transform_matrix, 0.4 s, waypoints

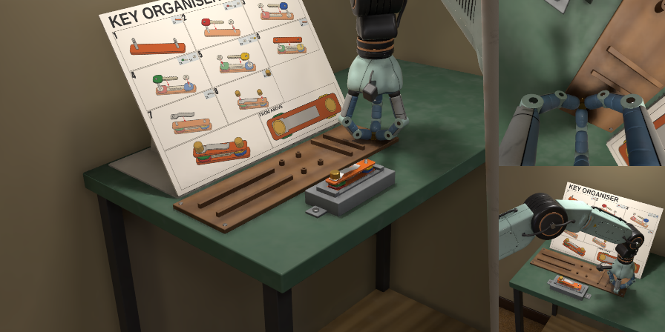R 499 -430 11, 1 -1 -100, 100 3 0, 10, tips 0 -13 132, 12 7 132, -11 6 132. Base. Camera -171 484 495, 67 -61 -43, -70 -71 -6
matrix: -0.030 1.000 0.005 0.499 1.000 0.030 -0.010 -0.430 -0.010 0.005 -1.000 0.011; gripper: 0.010; thumb: 0.000 -0.013 0.132; index: 0.012 0.007 0.132; middle: -0.011 0.006 0.132
base: 0.000 0.000 0.000

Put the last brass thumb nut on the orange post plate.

matrix: -0.174 0.985 0.007 0.493 0.985 0.174 -0.010 -0.422 -0.011 0.006 -1.000 0.049; gripper: 0.000; thumb: 0.000 -0.009 0.130; index: 0.006 0.004 0.128; middle: -0.005 0.003 0.129
